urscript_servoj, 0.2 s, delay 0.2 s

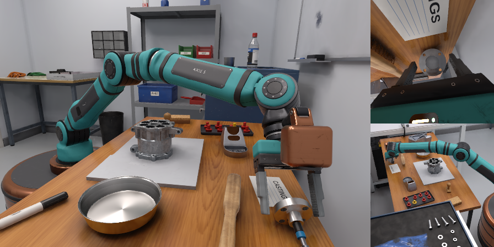R joints 31 51 48 -33 61 64, 968 -670 36, 7 -60 -80, 99 12 0, 82. Camera 834 -1044 287, -15 95 -27, 99 16 1
servoj([0.5408, 0.8834, 0.8433, -0.5834, 1.0561, 1.1164])
rq_move(65)

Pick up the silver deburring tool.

servoj([0.5449, 0.8944, 0.8317, -0.5792, 1.0566, 1.1107])
rq_move(135)
